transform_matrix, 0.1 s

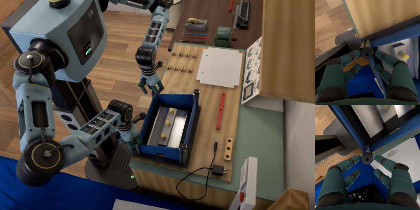R 282 -203 923, 0 0 -100, 83 -56 0, 32, tips 18 -24 131, 19 24 131, -19 24 131, -19 -24 131. L 289 75 923, 0 0 -100, 93 -37 0, 32, tips 19 24 131, 19 -24 131, -19 -24 131, -19 24 131. Base. Camera 588 -615 1793, -23 56 -79, 96 27 -9
right matrix: 0.556 0.831 0.003 0.282 0.831 -0.556 0.004 -0.203 0.005 0.000 -1.000 0.923; gripper: 0.032; thumb: 0.018 -0.024 0.131; index: 0.019 0.024 0.131; middle: -0.019 0.024 0.131; ring: -0.019 -0.024 0.131
left matrix: 0.373 0.928 -0.002 0.289 0.928 -0.373 0.005 0.075 0.004 -0.003 -1.000 0.923; gripper: 0.032; thumb: 0.019 0.024 0.131; index: 0.019 -0.024 0.131; middle: -0.019 -0.024 0.131; ring: -0.019 0.024 0.131
base: 0.000 0.000 0.000

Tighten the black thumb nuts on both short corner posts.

right matrix: -0.056 0.998 0.007 0.294 0.998 0.056 0.003 -0.206 0.002 0.007 -1.000 0.922; middle: -0.019 0.023 0.131; ring: -0.019 -0.023 0.131
left matrix: -0.244 0.970 -0.005 0.300 0.970 0.244 0.003 0.075 0.004 -0.004 -1.000 0.923; index: 0.019 -0.023 0.131
